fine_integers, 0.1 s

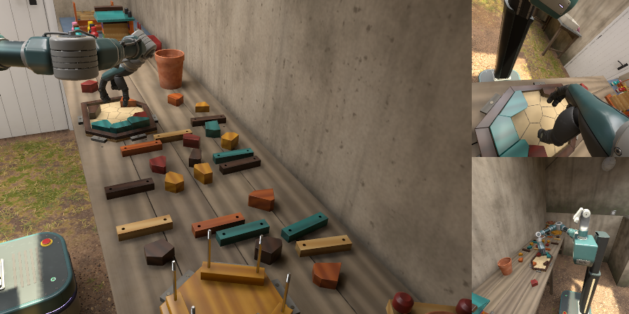R 446 -103 90, -1 0 -100, -64 77 0, 57, tips 15 11 124, 24 82 125, 6 83 125, -10 40 65, -22 39 59. Base. Camera 205 -1328 625, 43 73 -52, 88 -48 5
44573,-10306,8955,10607,-29500,-28,5682,1531,1065,12437,2360,8224,12526,650,8269,12541,-960,4042,6548,-2152,3927,5908,0,0,0

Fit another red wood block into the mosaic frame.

47721,-14436,9087,6324,-30771,-9,5697,1534,1027,12438,2357,8244,12527,646,8280,12540,-964,4043,6544,-2146,3933,5925,5,-13,2
